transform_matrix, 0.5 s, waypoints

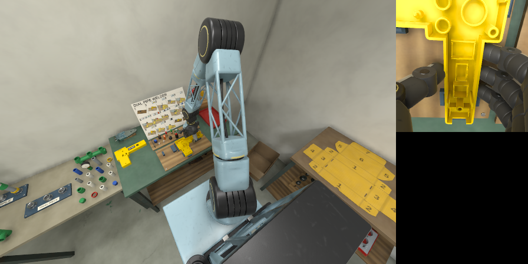R 580 -114 29, 2 0 -100, 100 4 2, 40, tips 0 -32 175, 30 31 178, 0 31 178, -30 31 178. Base. Camera 6 165 875, 55 -32 -77, -51 -86 0
matrix: -0.041 0.999 0.022 0.580 0.999 0.041 0.005 -0.114 0.004 0.023 -1.000 0.029; gripper: 0.040; thumb: 0.000 -0.032 0.175; index: 0.030 0.031 0.178; middle: 0.000 0.031 0.178; ring: -0.030 0.031 0.178
base: 0.000 0.000 0.000

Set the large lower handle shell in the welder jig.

matrix: -0.041 0.999 0.024 0.580 0.999 0.041 0.005 -0.114 0.004 0.024 -1.000 0.029; gripper: 0.052; thumb: 0.000 -0.039 0.176; index: 0.030 0.037 0.178; middle: 0.000 0.037 0.178; ring: -0.030 0.037 0.178
